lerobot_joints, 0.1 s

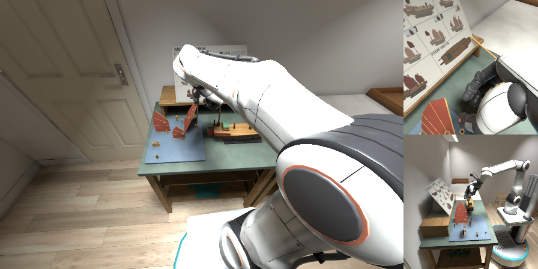R joints -16 -6 108 -53 70 97, 609 61 238, 41 27 -87, 24 -95 -18, 24, tips 22 43 177, 34 89 178, 9 89 178, -14 57 94, -30 56 84. Torso joints 382. Base. Head -8 47. Camera 20 145 648, 67 -10 -73, -14 -99 0
{"j1.pos": -16.4, "j2.pos": -6.3, "j3.pos": 108.2, "j4.pos": -52.7, "j5.pos": 69.8, "j6.pos": 97.3, "grip.pos": 18, "thumb_x.pos": 21.9, "thumb_y.pos": 43.3, "thumb_z.pos": 176.5, "index_x.pos": 33.6, "index_y.pos": 88.6, "index_z.pos": 177.9, "middle_x.pos": 8.9, "middle_y.pos": 88.7, "middle_z.pos": 177.9, "ring_x.pos": -14.1, "ring_y.pos": 56.8, "ring_z.pos": 93.9, "little_x.pos": -30.0, "little_y.pos": 55.6, "little_z.pos": 84.4, "t1.pos": 382.0, "forward.pos": 0.0, "left.pos": 0.0, "turn_left.pos": 0.0, "pan.pos": -8.0, "tilt.pos": 47.1}

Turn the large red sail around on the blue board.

{"j1.pos": -17.7, "j2.pos": -4.6, "j3.pos": 106.2, "j4.pos": -52.9, "j5.pos": 73.7, "j6.pos": 103.5, "grip.pos": 18, "thumb_x.pos": 21.8, "thumb_y.pos": 44.0, "thumb_z.pos": 176.6, "index_x.pos": 33.6, "index_y.pos": 89.4, "index_z.pos": 177.9, "middle_x.pos": 8.9, "middle_y.pos": 89.6, "middle_z.pos": 177.9, "ring_x.pos": -13.9, "ring_y.pos": 56.3, "ring_z.pos": 93.8, "little_x.pos": -29.8, "little_y.pos": 55.6, "little_z.pos": 84.1, "t1.pos": 382.1, "forward.pos": 0.0, "left.pos": -0.2, "turn_left.pos": 0.0, "pan.pos": -8.0, "tilt.pos": 47.0}
